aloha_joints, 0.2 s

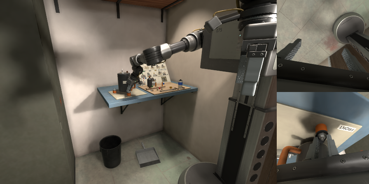R joints 75 -11 95 96 60 -31 -120, 529 -543 55, 32 -32 -89, 71 71 0, 22. L joints 135 44 -126 133 -67 22 -53, 401 300 283, 0 -1 -100, -73 -69 0, 110. Torso joints 796. Base. Camera 716 525 356, -24 -93 -28, -97 25 -3
[2.362, 0.765, -2.192, 2.324, -1.171, 0.377, -0.926, 1.00, 1.315, -0.196, 1.662, 1.678, 1.040, -0.536, -2.097, 0.20, 0.796, 0.000, 0.000, 0.000]

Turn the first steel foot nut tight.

[2.361, 0.766, -2.192, 2.324, -1.172, 0.376, -0.927, 1.00, 1.299, -0.118, 1.639, 1.662, 1.204, -0.670, -2.486, 0.20, 0.796, 0.000, 0.000, 0.000]
